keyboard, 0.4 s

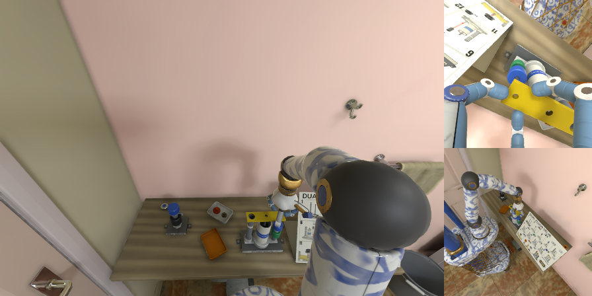R 228 585 394, 3 100 0, -100 3 -4, 38, tips 0 -23 131, 26 14 132, -26 14 132. Base. Camera 776, 0 55 83, 100 0 0

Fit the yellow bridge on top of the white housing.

> f9 x15
